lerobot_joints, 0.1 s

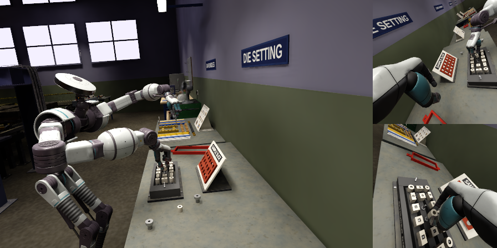R joints 113 57 -90 111 93 -48 -9, 690 -139 971, 2 4 -100, 48 87 4, 6, tips 21 39 153, 23 77 155, 9 56 79. L joints 150 74 -109 113 105 -49 -3, 685 297 1185, 15 -13 -98, -74 64 -20, 9, tips 21 -37 153, 24 -79 154, 9 -54 92. Torso joints 431. Base. Camera 1059 -1370 1497, -17 96 -22, 98 16 -8
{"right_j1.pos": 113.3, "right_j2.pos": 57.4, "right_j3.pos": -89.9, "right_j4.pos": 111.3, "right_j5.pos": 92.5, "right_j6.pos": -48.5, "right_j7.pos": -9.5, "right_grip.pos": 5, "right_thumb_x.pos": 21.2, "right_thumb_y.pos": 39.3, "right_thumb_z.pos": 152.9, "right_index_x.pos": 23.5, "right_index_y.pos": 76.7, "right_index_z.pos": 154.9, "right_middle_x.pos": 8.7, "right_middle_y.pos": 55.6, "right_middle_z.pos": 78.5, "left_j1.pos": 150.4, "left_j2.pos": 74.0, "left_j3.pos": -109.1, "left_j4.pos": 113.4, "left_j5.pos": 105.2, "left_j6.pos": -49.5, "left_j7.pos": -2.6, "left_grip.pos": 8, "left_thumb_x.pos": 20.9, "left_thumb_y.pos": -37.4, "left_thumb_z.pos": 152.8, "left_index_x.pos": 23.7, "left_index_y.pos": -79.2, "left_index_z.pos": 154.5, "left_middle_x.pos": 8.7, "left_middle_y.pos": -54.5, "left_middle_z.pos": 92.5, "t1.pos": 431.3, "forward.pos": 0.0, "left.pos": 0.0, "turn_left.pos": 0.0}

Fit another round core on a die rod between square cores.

{"right_j1.pos": 113.1, "right_j2.pos": 57.4, "right_j3.pos": -90.0, "right_j4.pos": 111.5, "right_j5.pos": 92.1, "right_j6.pos": -47.9, "right_j7.pos": -9.3, "right_grip.pos": 0, "right_thumb_x.pos": 22.5, "right_thumb_y.pos": 53.0, "right_thumb_z.pos": 148.9, "right_index_x.pos": 25.5, "right_index_y.pos": 62.9, "right_index_z.pos": 150.4, "right_middle_x.pos": 8.6, "right_middle_y.pos": 55.6, "right_middle_z.pos": 78.5, "left_j1.pos": 150.6, "left_j2.pos": 74.0, "left_j3.pos": -109.0, "left_j4.pos": 113.5, "left_j5.pos": 105.2, "left_j6.pos": -49.5, "left_j7.pos": -2.6, "left_grip.pos": 8, "left_thumb_x.pos": 21.1, "left_thumb_y.pos": -37.6, "left_thumb_z.pos": 152.9, "left_index_x.pos": 23.6, "left_index_y.pos": -79.1, "left_index_z.pos": 154.4, "left_middle_x.pos": 8.7, "left_middle_y.pos": -54.5, "left_middle_z.pos": 92.6, "t1.pos": 430.5, "forward.pos": -0.1, "left.pos": 0.1, "turn_left.pos": 0.0}
